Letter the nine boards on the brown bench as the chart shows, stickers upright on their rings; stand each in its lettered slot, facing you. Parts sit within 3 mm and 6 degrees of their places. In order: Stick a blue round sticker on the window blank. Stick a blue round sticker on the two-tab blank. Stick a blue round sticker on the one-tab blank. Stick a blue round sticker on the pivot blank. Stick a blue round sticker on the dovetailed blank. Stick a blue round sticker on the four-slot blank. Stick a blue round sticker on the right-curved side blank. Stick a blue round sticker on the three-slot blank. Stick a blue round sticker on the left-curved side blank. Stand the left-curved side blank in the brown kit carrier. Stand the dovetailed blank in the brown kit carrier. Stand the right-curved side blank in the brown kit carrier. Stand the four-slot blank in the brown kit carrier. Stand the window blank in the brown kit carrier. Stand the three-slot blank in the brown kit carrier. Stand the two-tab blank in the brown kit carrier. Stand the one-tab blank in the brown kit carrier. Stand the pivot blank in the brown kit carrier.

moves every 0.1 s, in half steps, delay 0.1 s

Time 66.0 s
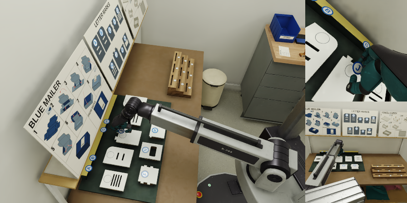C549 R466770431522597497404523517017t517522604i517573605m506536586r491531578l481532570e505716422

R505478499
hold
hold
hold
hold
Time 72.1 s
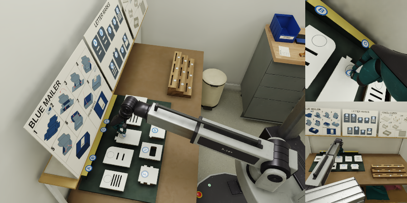C549 R465771430529595492408530526000t515538621i517556621m507533577r492529570l483531561e500716421

Rt500494500m500502506r500502504l500500505
Rm500502507r499502506l500500505
Rm500501505r499500504l500500505
Rm500501503r500501503l500501502
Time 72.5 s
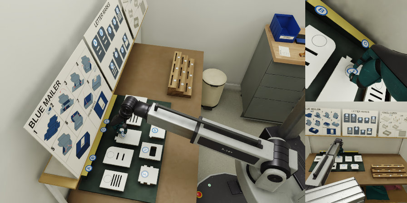C549 R465771430529595492408530526001t515533621i516562622m507535584r491530576l482530567e500716421

Rm500501503r500501502l500501502
Rl500501502
Rr500500501l500501503
hold
Rl500501502
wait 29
R500502500
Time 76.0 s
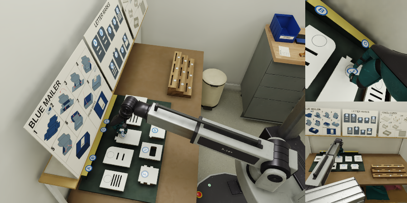C549 R465771430529595492408530526002t515533621i516562622m507536587r491531578l482532570e500716421

hold
R498504499500502500500
R498504499
R498504499
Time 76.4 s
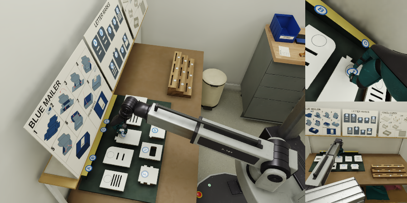C549 R465772430529595492408530527002t515533621i516562622m507536587r491531578l482532570e500716421

hold
R500502500
hold
hold
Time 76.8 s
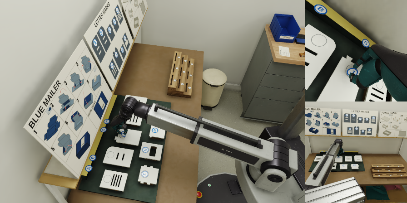C549 R465772430529595492408530527002t515533621i516562622m507536587r491531578l482532570e500717421

hold
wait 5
R496502500
R493506500
R492508502
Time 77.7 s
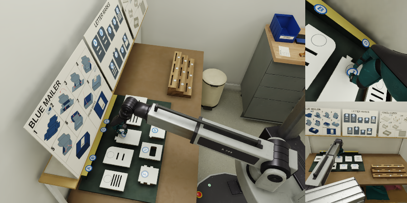C549 R464773430529595492408530527002t515533621i516562622m507536587r491531578l482532570e499717421

R492508502
R493508500
R494510499
R496510500
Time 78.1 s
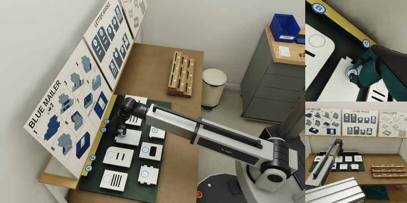C549 R463774430529595492408530527002t515533621i516562622m507536587r491531578l482532570e498718422

R496508500
hold
R497502501
hold
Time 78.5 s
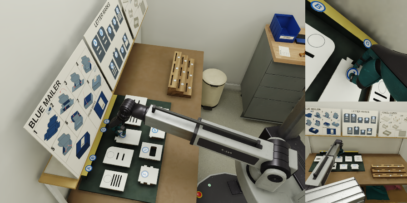C549 R462776430529595492408530527002t515533621i516562622m507536587r491531578l482532570e497720422

Ri500501501
hold
hold
Ri499501500
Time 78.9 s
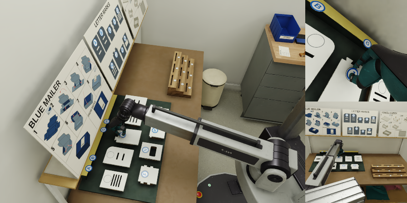C549 R462776431529595492408530527002t515533621i516563622m507536587r491531578l482532570e497720422

R501500498502498504500
R501502498506496513500
R504502498507494519500
R504502498504496516500
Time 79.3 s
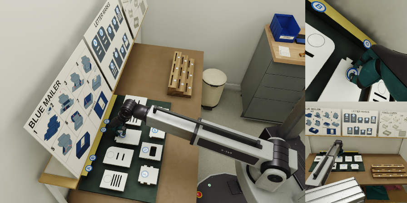C549 R462776431525597494407525526002t515532621i516563622m507536587r491531578l482532570e500720421

R503502499502498513500
R502502501503500511500
R501502498504500509500
R501502498502498508500i500499500
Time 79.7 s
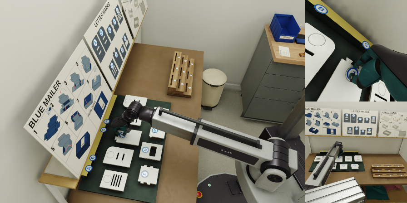C549 R463776431514599497404515525002t515532621i516564622m507536587r491531578l482532570e506722420

R501502498502498508500
hold
Rt499500501
hold
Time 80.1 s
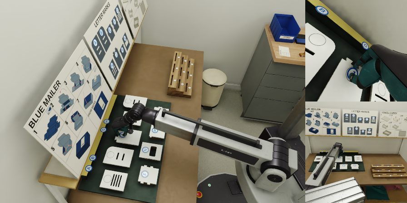C549 R463776430509600499403509524002t515533621i516563622m507536587r491531578l482532570e509723419

hold
R497502501498500492500
R495502501495502485500i500499500
R497500501496502488500
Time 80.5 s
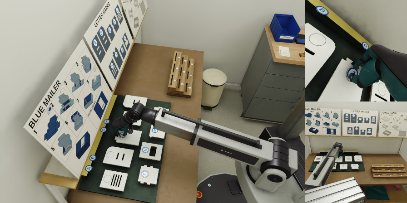C549 R463776430511599498404511524002t515533622i516563622m507536587r491531578l482532570e508723419

R500500500498500492500t500499500i500499500
hold
R500500500499500495500t500500499
hold
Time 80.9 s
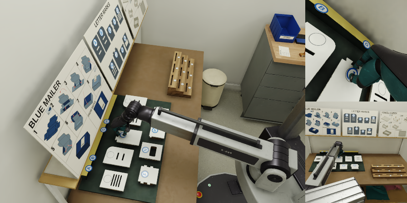C549 R463776431518598496405518524002t515532622i516562622m507536587r491531578l482532570e504722420

hold
hold
R501496498t500500501
R504492498499500497500i500501500
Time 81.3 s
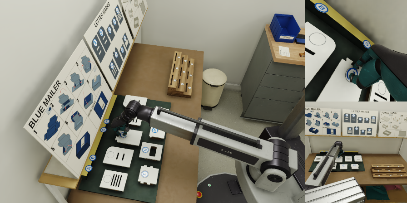C549 R463776430520598496405520524002t515532622i516562622m507536587r491531578l482532570e504721420

R504488498499500495500
R505486499499500495500
R507488500499500495500
R507490500
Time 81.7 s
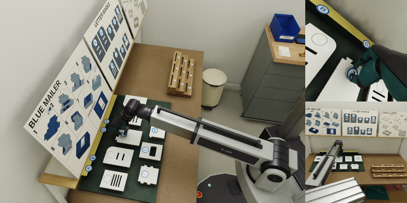C549 R465773430523597495406524524002t515532622i516563622m507536587r491531578l482532570e503718421

R505494499499500497500
hold
hold
R501502498
hold
